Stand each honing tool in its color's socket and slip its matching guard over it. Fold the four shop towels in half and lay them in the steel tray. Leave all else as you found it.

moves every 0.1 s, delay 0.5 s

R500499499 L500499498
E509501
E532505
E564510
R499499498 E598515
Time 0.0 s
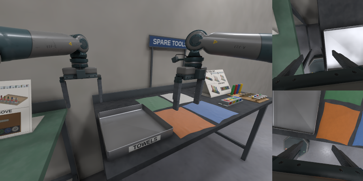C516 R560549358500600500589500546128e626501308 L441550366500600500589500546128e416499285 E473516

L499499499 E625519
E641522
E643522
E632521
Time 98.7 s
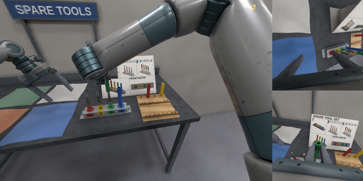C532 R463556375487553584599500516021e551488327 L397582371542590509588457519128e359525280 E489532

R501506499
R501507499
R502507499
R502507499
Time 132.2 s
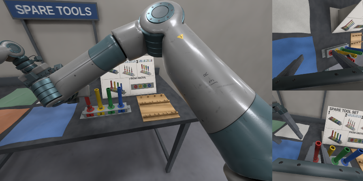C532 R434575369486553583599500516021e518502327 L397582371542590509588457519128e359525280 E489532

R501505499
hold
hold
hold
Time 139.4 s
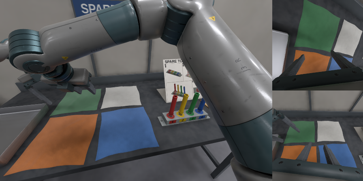C532 R447563352497578563600503500053e530493326 L400582367529595513576469557117e360517276 E489532

R527503497493512502500 L508497490493477505497e507497508
R527503497493512502500 L508498490493477505500
R526503497492511502500 L508498490494478505500
R526504498492511501500 L509498490494478505500
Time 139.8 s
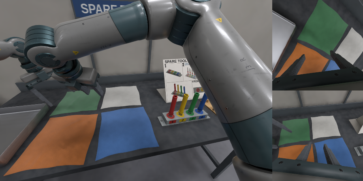C532 R455565352503583556599505487053e536494328 L403581365521597513560477577112e362512275 E489532

R527503497492511501503 L509497490494477505495e513491509
R527503497493511501500 L509497490494477505500e513492510
R526503497493511502500 L509498490494477505500
R526503497493512502500 L511498490495477504500e510496509
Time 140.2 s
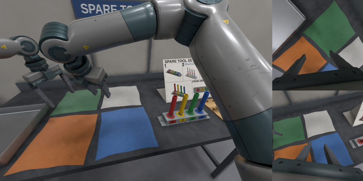C532 R464566351508587548596506473056e542494331 L405581362512599509538487591106e365509276 E489532

R526503497493512502500 L513498490496477503495e507501509
R525503497493511502500 L516498490498477501500
R525504497493511502500e520505504 L516499490499477501500
R523504497493511502500 L518498491499476500500
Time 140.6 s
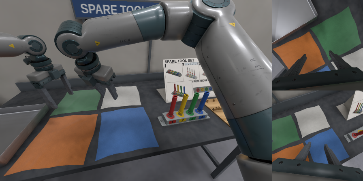C532 R472568350512591539592504461059e548496333 L408581359505600505514495599101e369505278 E489532

R523504497494511502500 L519498491500476500496
R521505498495510502500 L519499491500476500500
R519506498496510502500 L518499491500476500500
R517507498497510503500 L518499491500476500500e507495503
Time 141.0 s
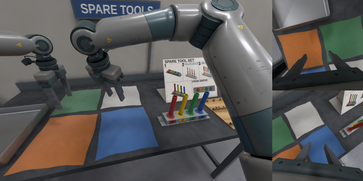C532 R480569350515594530586503449059e555497334 L411580356501600500487500599096e371504280 E489532

R516507498497510503500 L519499490500476500495
R515508498498510503500 L519499490500476500500
R515508499498509503500 L519498491500476500500e507495504
R515508498498509503500 L518498491500477500500
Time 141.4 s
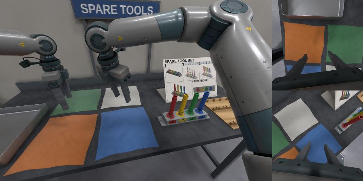C532 R487570349515597521579501439059e562499335 L417580353500600500460500592092e373501280 E489532

R515507498498509503500 L518499491500477500496
R514507498498510503500 L518499490500476500500
R514507499498510503500 L519499490500476500497e509495504
R515508499498510503500 L518499491500476500500
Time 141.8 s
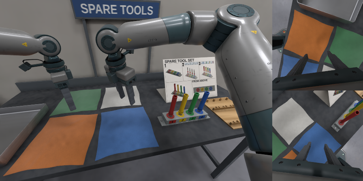C532 R493573349514598516571501430059e568500336 L423580350500600500437500577087e376498280 E489532

R515508499498509503500 L518500491500476500500
R514508498498509503500 L517500492500476500500e508497505
R514507498498509503500 L517501492500476500495e505502507
R514507498498509503500 L516502493500476500500
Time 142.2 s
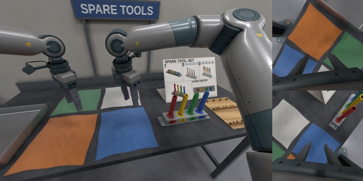C532 R497576349513598512563502423059e574502337 L428580347500600500418500557083e378496281 E489532

R514507499498510503500 L515503494500476500497
R514508499498510503500 L515503495500476500500
R514508498498510503500e517505498 L515503494500476500497
R514508498498509503500 L515503494500476500500
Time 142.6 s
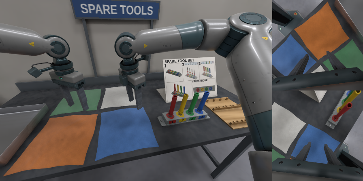C532 R502579349510599509555502416059e579505337 L434580345500600500405500532080e381493281 E489532

R514507498499509503500 L515504494500476500497e511496506
R514507499499509503500 L515503495500476500500
R513507499498509503500 L515504495500476500497
R513507499498509503500 L515503495500476500500e509498506
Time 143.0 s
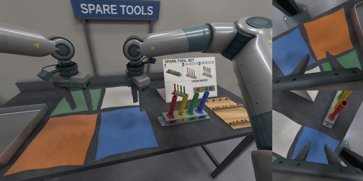C532 R506581348508600506545502411059e586507337 L439581343500600500400500505072e383492282 E489532

R512506499498509503500 L514503494500477500500e505502507
R510505499499507502500 L513503494500478500500e505502507
R508504499499506502500 L512503495500481500497
R506503498499504501500 L509502496500485500500
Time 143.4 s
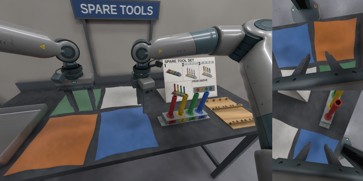C532 R511584348505600503535501406059e592508336 L444583341500600500403500477066e387490283 E489532

L507501497500489500500
R502500499
R501499499500501500500
R500499499
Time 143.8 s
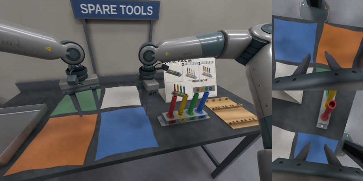C532 R515587348501600501525500403059e597511335 L449584340500600500412500452063e390489285 E489532

hold
hold
hold
hold
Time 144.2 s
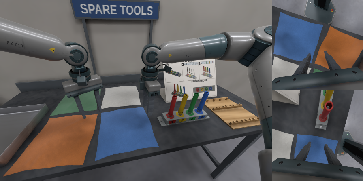C532 R516588348500600500522500402059e599512334 L451585339500600500420500439060e392488286 E489532

hold
R499499499
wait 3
R500500499 L500500498500498500500
R500501499 L501502498500495500500
R500503499 L503504498500491500500
R500505499 L504506498501487500500e502504505
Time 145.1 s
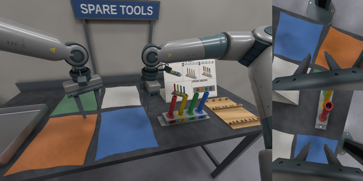C532 R516588348500600500521500402059e599512334 L451585339500600499421500439060e392488286 E489532

R500507499 L505508497501483500500e499507507
R500508499 L505509497500480500500e501506507
R500508499 L506510497500478500500e505503507
R500509499 L506510496500477500500e505504507
R500509499 L507511496500477500500e502507509
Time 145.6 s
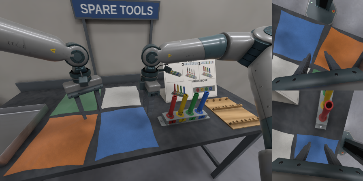C532 R516588348500600500521500402059e599512335 L452586339500600499424500435060e393487286 E489532

R500509499 L507511496500477500500e503506508
R500508499 L507511496500478500500e507502507
R500509499 L506510497500478500500e511497505
R500508498 L506510497500478500500e513495504
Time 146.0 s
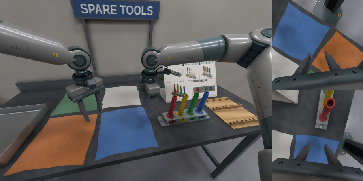C532 R516591348500600500521499402059e599513335 L454589338500600500439500421060e394488287 E489532

R500509498 L506510496500477500500e514495504
R500509499 L507511496500477500500
R500509499 L507511496500477500500
R500509499 L506510497500478500500
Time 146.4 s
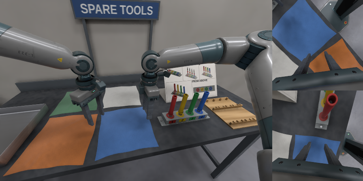C532 R516594348500600500521499402059e599515336 L456593337500600500462500408060e395489289 E489532

R500509499 L506510497500479500500
R500511499 L505511497501482500500
R500512499 L504513497500485500500
R500514499 L503515497500490500500
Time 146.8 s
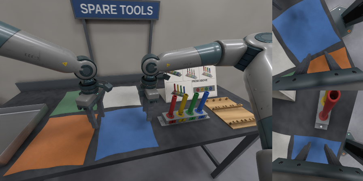C532 R516597348500600500521499402059e599516337 L458596336500600500487500401060e400487290 E489532

R499515499 L501516498500494500500
R499515499 L500516498
R499514499 L500514499
R500511498 L500511499
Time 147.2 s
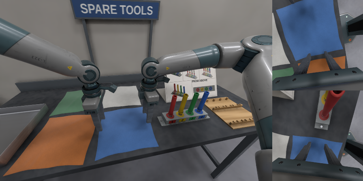C532 R516601348500600500521499402059e599518338 L460600336500600500512500401060e405485291 E489532

R500507499e499502502 L500508499
hold
hold
hold
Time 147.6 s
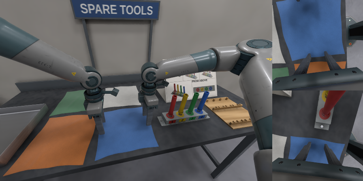C532 R516606348500600500521499402059e598521339 L461606335500600499521499402060e408486293 E489532

hold
R500500499
R500501499 L500501500
R500502499 L500502500
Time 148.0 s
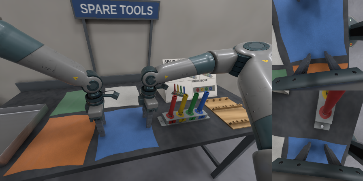C532 R516609348500600500521499402059e598522340 L461609335500600500521500402060e409487295 E489532

R499502499 L500503500
R499502499 L499502500
R499502499 L499502500
R500503499 L499502499
R500503499 L500502499
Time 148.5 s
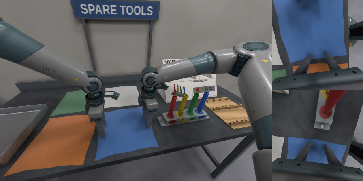C532 R516610348500600500521500402059e598522340 L461610335500600500521500402060e409487295 E489532

R500503499 L500503499
R500502499 L500503499
R500503499 L500503499
L500503499
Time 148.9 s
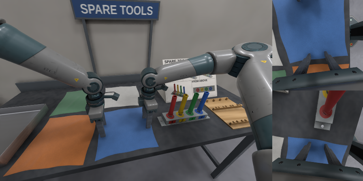C532 R516611348500600500521500402059e598523340 L461611336500600500521500402060e409488296 E489532

R500502499
hold
L500502499
hold
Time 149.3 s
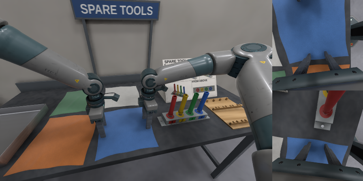C532 R516612348500600500521500402059e598524340 L461612336500600500521500402060e410488297 E489532

R500502499500500500496 L500502499500500499495
hold
R500501499
hold
R500501499500500500494 L500502499500500500494
R500502499
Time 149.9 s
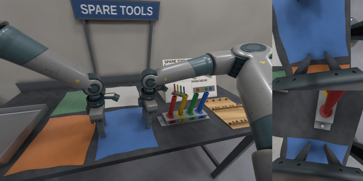C532 R516612348500600500521500402059e598524341 L461612336500600500521500402060e410488297 E489532

hold
hold
R500501499500500500495 L500501499500500500495
hold
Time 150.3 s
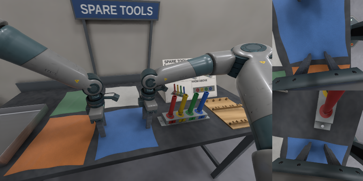C532 R516612348500600500521500402050e598524341 L461612336500600500521500402050e409488297 E489532

R500502499 L500502499
hold
R500502499500500500494 L500502499500499499494
R500501499
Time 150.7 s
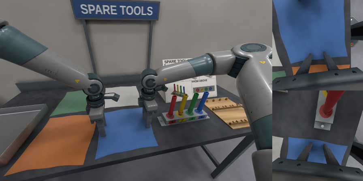C532 R516612348500600500521500402046e598524341 L461612336500600500521500402046e410488297 E489532

hold
R500502499 L499502499500500500500
R500502499500500500494 L499502499500500500494
hold
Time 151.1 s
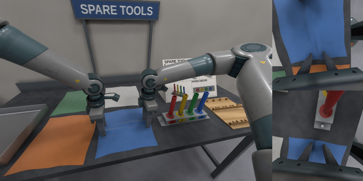C532 R516612348500600500521500402040e598524341 L461612336500600500521500402041e410488297 E489532

hold
hold
R500502499500500500495 L500502498500500500495
hold
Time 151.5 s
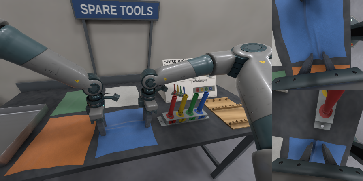C532 R516612348500600500521500402035e598524341 L461612336500600500521500402035e410488297 E489532

hold
L499502499500500500497
R500502499500500500494 L499502499499500500494
hold
hold
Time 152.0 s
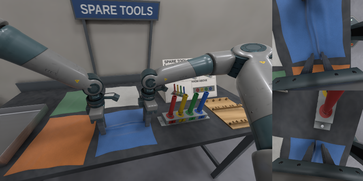C532 R516612348500600500521500402031e598524341 L461612336500600500521500402031e410488297 E489532

hold
R500501499500500500494 L499502499500500499495
hold
R500502499
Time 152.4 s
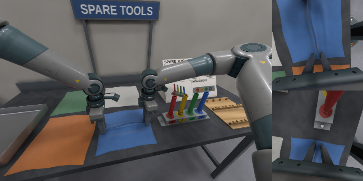C532 R516612348500600500521500402025e598524341 L461612336500600500521500402025e410488297 E489532

L500502498500500500500
R500502499500500500495 L500502498500500500494
hold
R500502499
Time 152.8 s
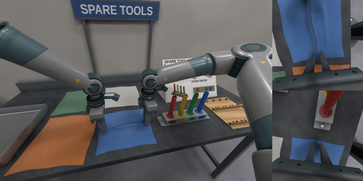C532 R516612348500600500521500402020e598524340 L461612336500600500521500402021e410489297 E489532

hold
R500502499499500500494 L499503498500500500494
hold
L499502498
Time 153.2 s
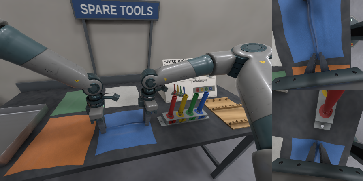C532 R516612348500600500521500402016e598524340 L461612336501600500521500402016e409488297 E489532

R500502499500500500500
R500502499500500500495 L499502498499499500497
hold
R500502498
hold
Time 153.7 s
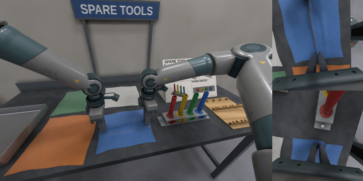C532 R516612348500600500521500402012e598524341 L461612336501600501521500402010e409488297 E489532

L499502499500500500495
hold
hold
hold
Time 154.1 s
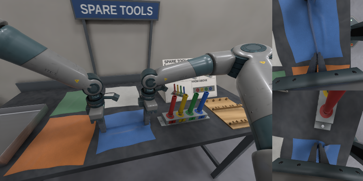C532 R516612348500600500521500402009e598524340 L461612336501600500522500402006e409488297 E489532

hold
R500503498
hold
R500502498
L499503499
hold
hold
L499502499
R500503498
hold
R500502498
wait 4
R500503498
hold
R500502498
hold
L499503498
hold
L499502499
hold
R500503498
hold
R500502498
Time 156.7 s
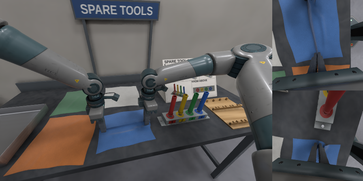C532 R516612348500600500521500402009e598524340 L461612336501600500521500402004e409488297 E489532

hold
hold
L499503499
hold
L499502498
R500503498
hold
R500502498
hold
hold
hold
L499503499
hold
L499502499
R500503498
hold
R500502498
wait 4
R500503498
hold
hold
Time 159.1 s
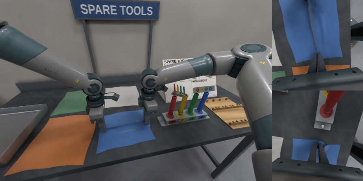C532 R516612348500600500521500402009e598524340 L461612336501600500521500402004e409488297 E489532

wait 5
R500502498
hold
R500501498 L499501498
hold
R500500498 L499500499
hold
hold
L499499498
hold
hold
hold
R500498499 L499498499
R500496499 L499496499
R500493499 L499493499
R500490499500500500495 L500490499
R500486499 L500486499
R500483498 L500484499
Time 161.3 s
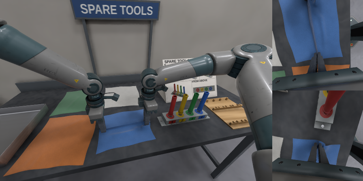C532 R516612348500600500521500402008e598524340 L461611336501600500522500402004e409488296 E489532

R500483499 L499484499
R500485499 L499486499
R500489499 L499489499
R500492499 L500492499
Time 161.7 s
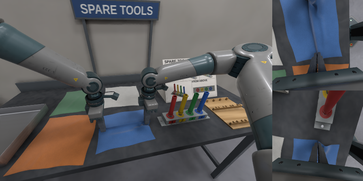C532 R516610348500600500521500402003e598523340 L461610336501600500522500402004e409487295 E489532

hold
hold
hold
hold
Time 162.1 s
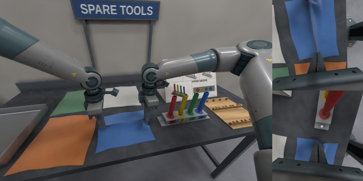C532 R516605348500600500521500402002e599521339 L461605336501600500521500402004e408486293 E489532

R499497499 L499497499
R499495499 L499495499
R500490499 L499490499
R500485498 L500486499
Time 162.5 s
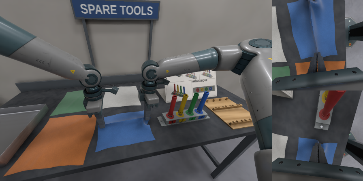C532 R516603348500600500521500402002e599520338 L461603336501600500522500402004e407485292 E489532

R500479499 L500480499
R500475499e499487494 L500475499
R499470499 L499470499
R499467499 L500467499
R499465499 L499466499
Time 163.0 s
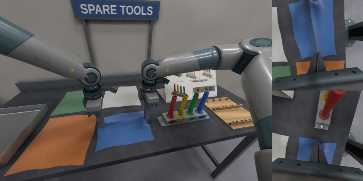C532 R516601348500600500521500402002e599520338 L461601336501600500522500402004e407484291 E489532

R500465499 L500465499
R500465499 L500465499
R500466499 L500465499
R500467499e497485493 L500467499
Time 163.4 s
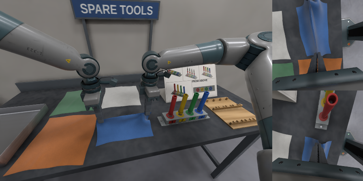C532 R516593348500600500521500402002e600515336 L461593336501600500521500402004e406482288 E489532

R499469499 L500470499
R499473499 L499474499
R499479499 L499479499
R500485499 L500485499
